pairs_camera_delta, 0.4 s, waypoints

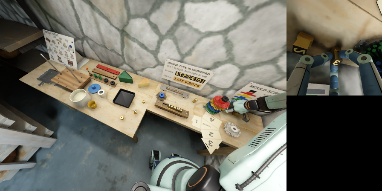R 658 99 748, -2 23 97, -86 -50 10, 17, tips 0 -13 145, 19 9 146, -15 7 146. Base. Camera 717, 0 -54 -84

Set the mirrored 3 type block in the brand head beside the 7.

position x=+1 y=-14 z=-57 rotation rx=-1.4 ry=+1.7 rz=+5.8 grip=-17 thumb thumb_x=+0 thumb_y=+7 thumb_z=-4 index index_x=-14 index_y=-5 index_z=-7 middle middle_x=+13 middle_y=-6 middle_z=-7 | base forward=+0 left=+0 turn_left=+0.0
